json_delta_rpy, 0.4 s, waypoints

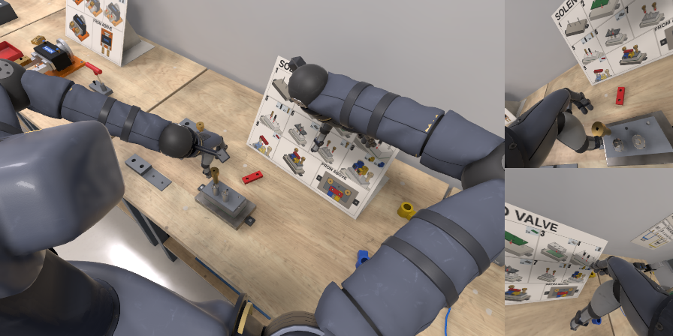R 542 -255 252, 0 0 -100, 50 -87 0, 96, tips 15 -12 123, 21 106 124, 4 106 125, -13 107 122, -28 104 102. L 519 54 114, -1 0 -100, -99 16 1, 51, tips 15 -10 125, 24 -76 125, 6 -76 125, -10 -40 66, -21 -39 60. Base. Camera 22 -191 799, 59 16 -79, 23 -97 -3

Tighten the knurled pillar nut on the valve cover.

{"right": {"position": {"x": 1.1, "y": 0.1, "z": -0.6}}, "left": {"position": {"x": 17.8, "y": -6.3, "z": -0.7}, "rotation": {"roll": 0.0, "pitch": -0.2, "yaw": 0.1}, "grip": 0.41, "thumb": {"thumb_x": 0.3, "thumb_y": -12.7, "thumb_z": -0.6}, "index": {"index_x": 0.0, "index_y": -0.1, "index_z": 0.0}, "middle": {"middle_x": -0.1, "middle_y": 0.1, "middle_z": -0.1}, "ring": {"ring_x": -0.1, "ring_y": 0.1, "ring_z": 0.0}, "little": {"little_x": -0.4, "little_y": 0.0, "little_z": -0.6}}, "base": {"forward": 0.1, "left": 0.0, "turn_left": 0.0}}
